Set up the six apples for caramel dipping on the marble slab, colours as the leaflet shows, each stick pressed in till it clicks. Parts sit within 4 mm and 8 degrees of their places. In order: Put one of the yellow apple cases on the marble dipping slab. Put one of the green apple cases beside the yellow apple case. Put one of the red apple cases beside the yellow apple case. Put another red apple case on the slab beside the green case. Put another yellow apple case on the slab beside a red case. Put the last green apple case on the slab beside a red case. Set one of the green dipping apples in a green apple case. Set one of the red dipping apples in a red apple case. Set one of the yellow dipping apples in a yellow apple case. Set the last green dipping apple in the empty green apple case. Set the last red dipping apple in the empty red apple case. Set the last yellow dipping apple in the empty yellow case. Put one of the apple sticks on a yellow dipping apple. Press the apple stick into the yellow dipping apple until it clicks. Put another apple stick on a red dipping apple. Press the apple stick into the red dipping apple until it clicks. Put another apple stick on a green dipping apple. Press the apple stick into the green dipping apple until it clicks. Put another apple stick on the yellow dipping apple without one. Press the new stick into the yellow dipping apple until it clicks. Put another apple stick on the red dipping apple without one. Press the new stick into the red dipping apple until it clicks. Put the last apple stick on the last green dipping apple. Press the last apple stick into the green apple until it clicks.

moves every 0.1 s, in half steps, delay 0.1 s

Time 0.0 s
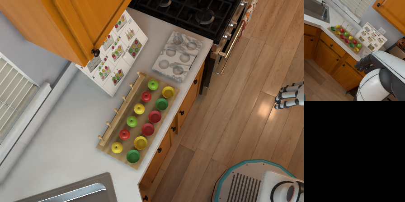C569 R628788343501600500406501534136t521485675i530648677m506649678r482650673l460647646e623731240

hold
B502498500
B507493500
B515485500
B522478499
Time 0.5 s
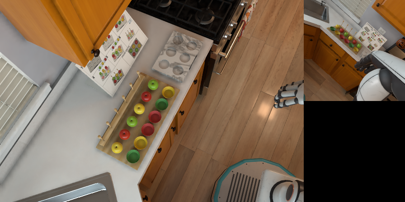C569 R626788346501600500406500534136t521484675i530648677m506649678r482650673l460647646e621731244

B528472499
B534466499
B539461499
B543456499
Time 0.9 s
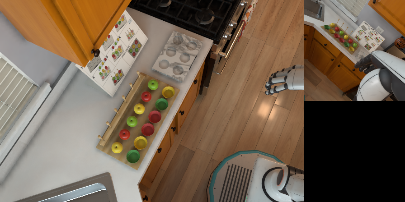C569 R619788362501600500406501535136t521484675i530648677m506649678r482650673l460647646e615731257

B545454499
R499500502 B546453498
B547453498
B547453499
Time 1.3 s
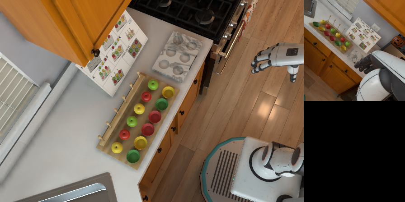C569 R606788392501600500406501535136t521484675i530648677m506649678r482650673l460647646e601731289

B546454499
B542458499
B538462499
B532467499
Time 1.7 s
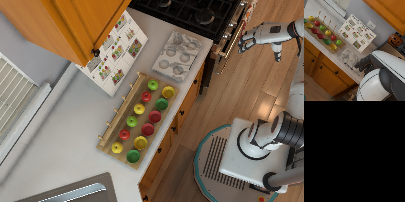C569 R595788416501600499406501535136t521484675i530648677m506649678r482650673l460647646e590731313

B526473499
B520480500
B514487500
B506494500
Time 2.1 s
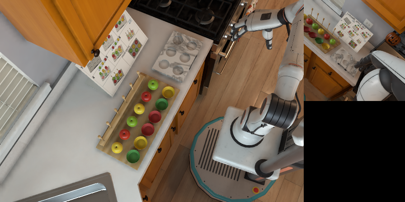C569 R590788428501600499406501535136t521484675i530648677m506649678r482650673l460647646e585731325

hold
hold
hold
hold
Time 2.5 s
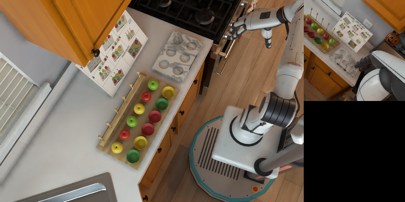C569 R590788428501600500406501535136t521484675i530648677m506649678r482650673l460647646e585731325

hold
R500506500e500506500
R500518500e500518500
R498532499e500532500
R498544499e500540500
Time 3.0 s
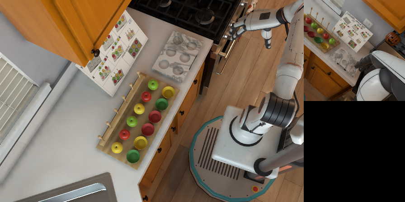C569 R590791428501600500406501535136t521484675i530648677m506649678r482650673l460647646e584734325

R498552499e500542500
R500546500e500542500
R500542500e500542500
R500538500e500542500
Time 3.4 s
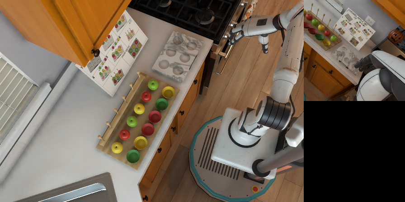C569 R590801428501600500406501535136t521484675i530648677m506649678r482650673l460647646e584743325

R498540499e500542500
R498542499e500540500
R498540499e500540500
R500536500e500540500
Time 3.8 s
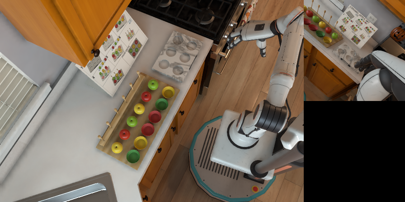C569 R590811428501600500406501535136t521484675i530648677m506649678r482650673l460647646e584752325

R500528500e500540500
R500518500e500530500
hold
hold
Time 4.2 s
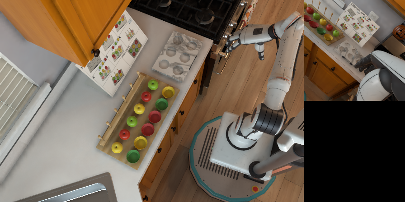C569 R590816428501600500406501535136t521484675i530648677m506649678r482650673l460647646e584759325

hold
hold
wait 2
Ri501500500r500489502l500498501
Ri502500500m502500500r500447494l502472509
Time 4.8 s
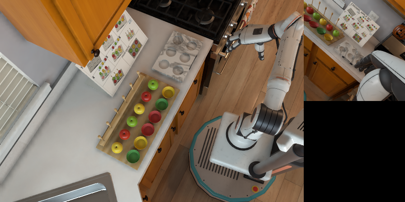C569 R590816428501600500406501535136t521484675i530648677m506649678r482649673l460647646e584758325

Ri503500500m503500500r502413457l508428497
Rr504428428l510414458
Rr502469434l506446433
Rr501496467l502483450
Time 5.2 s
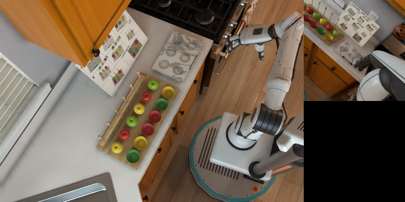C569 R590816428501600500406501535136t521484675i533648677m508649678r485557614l469558623e584758325

Rl500501478
Rr500500497
R491502500t500505501i501492501m500494500l501502496
R478506499500496500500t500511501i501486501m500489500l501501498
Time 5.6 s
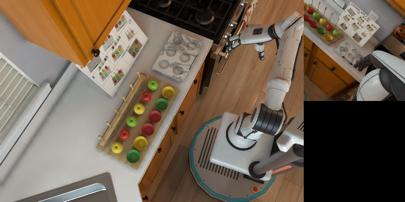C569 R590816428501600500406501535136t521484675i533648677m509649678r485557595l469554587e584758325

R454510498500492500500t500512501i500487500m500488500
R428516495500490500500t500513500i500489500m500488500
R409522492502488501500t500512500i500488500m500488500
R402524488501486503500t500512500i500488500m500488500
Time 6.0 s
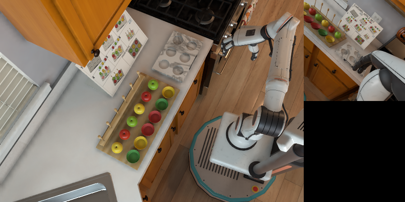C569 R581818428501600499405502531114t522498677i534632678m508635678r485557594l470555585e586759323

R399522485501484503500t500513500i500489500m501488500
R399522482500486504500t500510500i500495500m501489500
R399522480502486505500t500504500i500496500m500495500
R399522477502486505500t500499500i500499500m499500500
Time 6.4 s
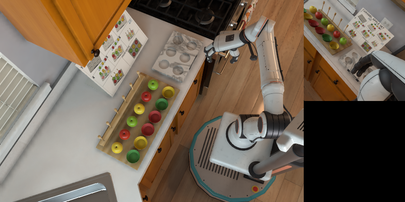C569 R559823424502600499402502520083t522514677i534618678m509619678r485557594l470555585e591759320

R402522475502486505500t500504500i500496500m500498500r500500499l500500499
R404522471502486505500t500501500i500499500m500498500r501500500l501500500
R405522470502486505500t500504500i500498500r500500499l501500500
R404522467502486505500t499500500i500501500r500500501
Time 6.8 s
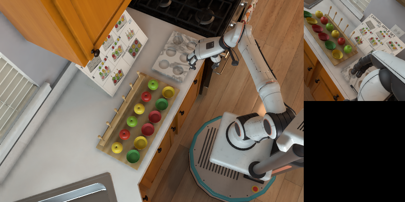C569 R535829418501600499400501508077t522517677i534615678m509616678r486557594l470555585e598759322

R405522465502486505500
R407522462502486505500t500499500
R406522459500484504500
R409520458499484506500
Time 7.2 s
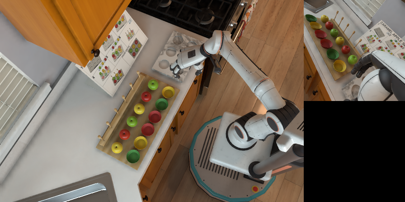C569 R517834411501600500400501498077t521517677i534615678m509616678r486557594l470555585e600758327

R412524457501486507500
R419530457502488505500
R439532465500490504500
R466532479
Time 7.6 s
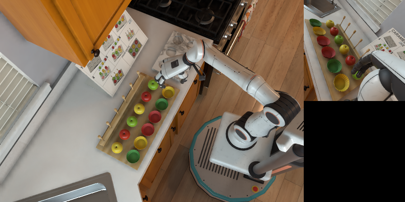C569 R496840400500600500401500486078t521517677i534616678m509616678r486557594l470555585e597757336

R488524493
hold
hold
hold
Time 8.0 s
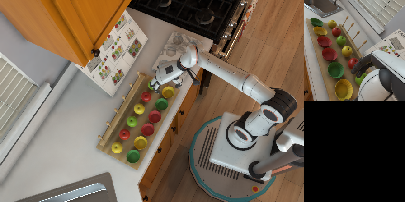C569 R493845399499600500401499485078t521517677i534616678m509616678r486557594l470555585e596757337

hold
R503520495
R505540491
R503544495
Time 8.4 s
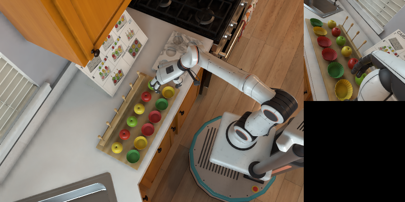C569 R493847398498600500401498485078t521517677i534616678m509616678r486557594l470555585e596757337

R501536498
R500526500
R500514500
hold
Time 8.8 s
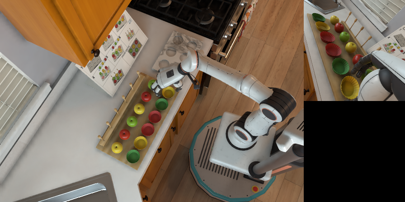C569 R493854397498600500401498485078t521517677i534616678m509616678r486557594l470555585e595757338

hold
R502500501
hold
Rt500503500i500497500m500497500
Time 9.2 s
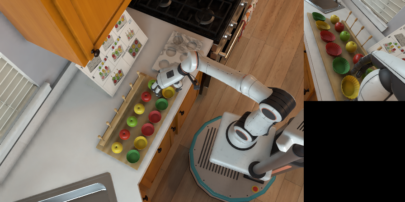C569 R493855397498600500401498485078t521517677i534616678m509616678r486557594l470555585e595757338

R500502500t500505500i500495500m500495500
Rt500505500i500495500m500495500
R500502500t500504500i500495500m500495500
Rt500504500i500495500m500495500
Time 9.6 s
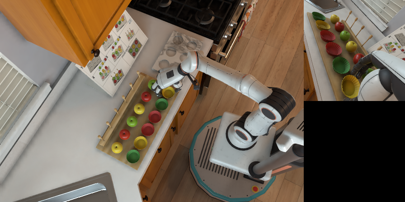C569 R493856397498600500401498485067t521522677i534610678m509610678r486557594l470555585e595757339

Rt500504500
Rt500501500i500499500m500499500r500500499
Rt500504499i500498499m500499499r500500498l500500499
Rt500508499i500496499m500497499r500500496l500500496
Rt501510499m500496499r500500496l501500496
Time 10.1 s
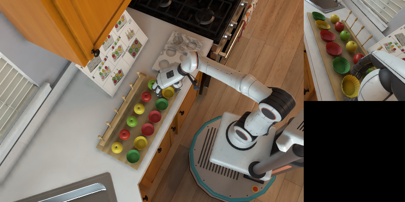C569 R493856397498600500401498485063t521523676i534608678m509608678r486557593l470555584e595757339

R502496501i499496500r500500496l501501496
R502482501t501509499i499494500m500495499r500500496l501501496
R501464503r500501496
R503440515500498500500t500509499r500501496l501501497
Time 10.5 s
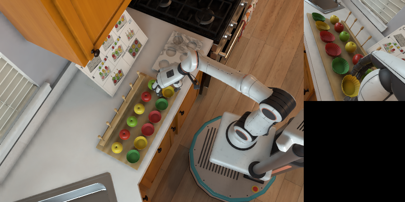C569 R493853398498600500401498485061t522525676i533607678m509607678r486557587l470556578e595757338

R505428537r500501496l500501497
R507448567500496500500
R510478596r499501496l500501497
R510496608498496499500
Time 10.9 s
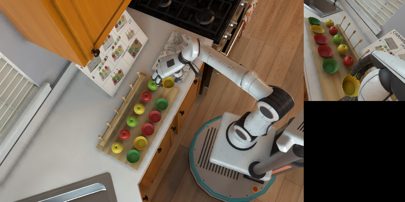C569 R494841411498600500402498483061t521525676i533607678m509606677r486558582l470558574e591757343

R511500610498494499500t501508499r500502498l500501498
R512500609501494498500i500495499r500502498l500501499
R513500611503496499500
R512500609503496499500r499502499
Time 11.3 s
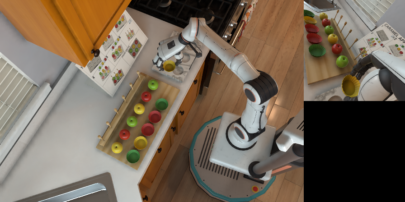C569 R496841436498600499402498478061t522524676i534607678m509606677r486560580l469559572e581759360

R511502606500496500500
R511510603500496500500
R510518592503496499500
R507526558
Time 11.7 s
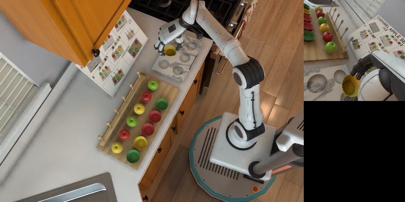C569 R498843456498600498403498475061t522524676i534607678m509606677r485561580l469559572e575764375

R503528524
R502518505502500501500
R501506498
hold
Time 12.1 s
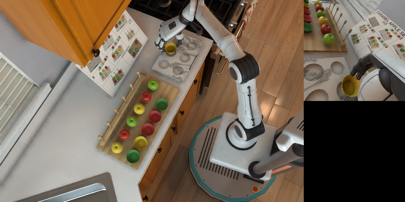C569 R499848462498600498403498475061t522524676i534607678m509606677r485561580l469559572e573768382

hold
hold
hold
R502496496
hold
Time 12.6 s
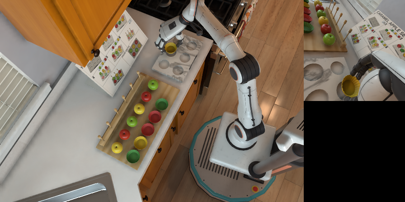C569 R499848461498600499403498475061t522524676i534607678m509606677r485561580l469559572e573768382

hold
hold
R503522499
R504544500
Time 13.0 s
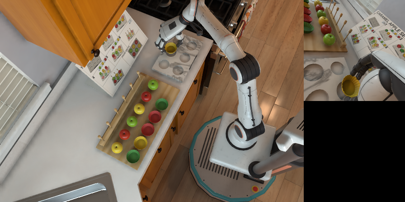C569 R499849461498600499403498475061t522524676i534607678m509606677r485561580l469559572e573768382

R504542500
R503524499
R502510496
hold
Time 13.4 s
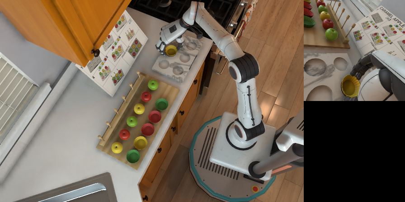C569 R499856461498600499403498475061t522524676i534607678m509606677r485561580l469559572e573769383

hold
R501502498t500507500i499496500m500497500
Rt500502500i500499500m500499500
Rt500499500i500501500m500501500
Rt500498500i500501500
Rt500498500i500501500m500502500
Rt500497500i500502500m500502500
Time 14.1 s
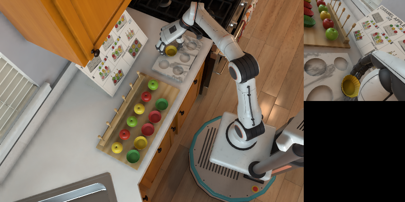C569 R499856461499600499403498475063t522524676i534609678m509608678r485561580l469559572e573769383

R503502499t500493500i500506500m500507500r500499502l500499502
R503500499t500491500i500508500m500507500r500500505
R503486499t500490500i500505500r500499506l501497507
R501466498t500492500r501495506l501499504
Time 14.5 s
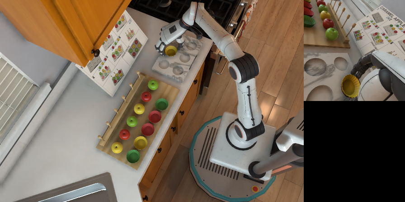C569 R499856461499600499403498475074t522519676i534615678m509614678r486560582l468558574e573769383

R498434495t500500501r500496506l501498507
R498416483t500503500r500499506l501499506
R492430451t500504500r500501505l501498504
R484460416500502500500r500500503l501500502
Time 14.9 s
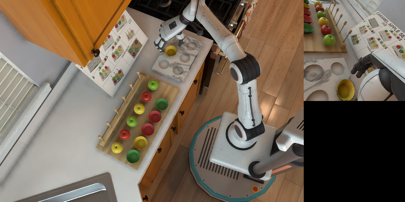C569 R499842459498600499403498475079t521515677i534616678m509616678r486557591l469555583e575765377

R480482398500504500500r500500502
R480494394500504500500
R481500392500504500500
R481498392498504499500
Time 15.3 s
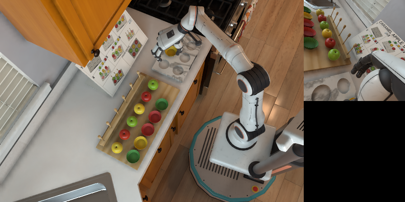C569 R495839441498600500403498477078t522516677i534616678m509616678r486557594l470555584e579760364

R482498395498504499500
R480498394
R480498394499502502500
R481498397499504502500
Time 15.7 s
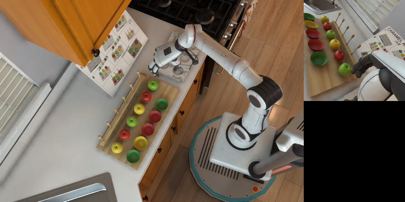C569 R490839414499600500402499480078t522516677i534616678m509616678r486557594l470555584e589757345

R481498397497504501500
R481498397497502501500
R483504400499502502500
R484512407499504502500
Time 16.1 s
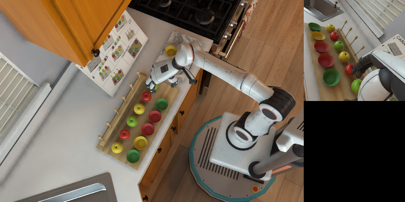C569 R486839392499600500401499483078t522516677i534616678m509616678r486557594l470555584e599757336

R489520440
R495524475
R499518493
hold
